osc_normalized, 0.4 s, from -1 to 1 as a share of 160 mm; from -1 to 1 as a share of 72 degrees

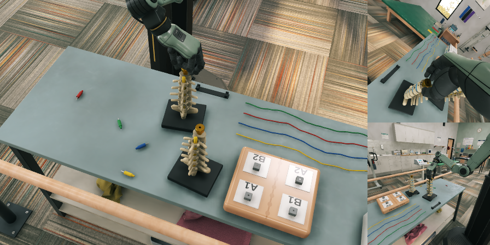R 335 -432 264, 0 0 -100, 92 38 0, 31, tips 19 31 148, 31 82 150, 8 81 150, -13 49 79. Base. Camera 867 -1078 1097, -38 46 -81, 77 64 1

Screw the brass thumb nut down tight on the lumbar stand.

[0.000, 0.000, 0.000, 0.000, 0.000, 0.000, 0.66, 0.006, 0.037, 0.000, 0.000, -0.043, 0.000, 0.000, -0.045, 0.000, 0.000, 0.000, 0.000, 0.000, 0.000, 0.000]
